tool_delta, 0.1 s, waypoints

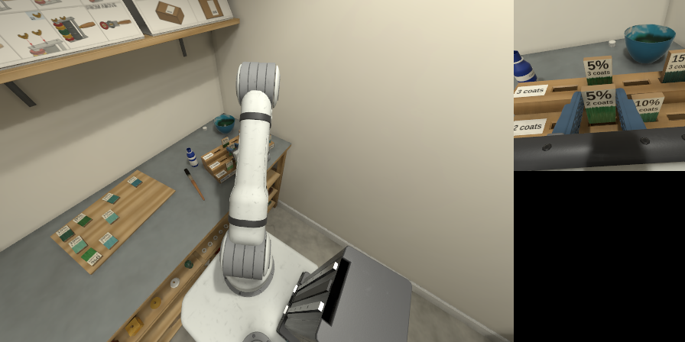R -130 609 680, -65 33 68, 72 0 69, 39. Base. Camera 1574, 0 76 65, 100 0 0

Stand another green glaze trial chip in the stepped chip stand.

R491500503500500500461 B499500500
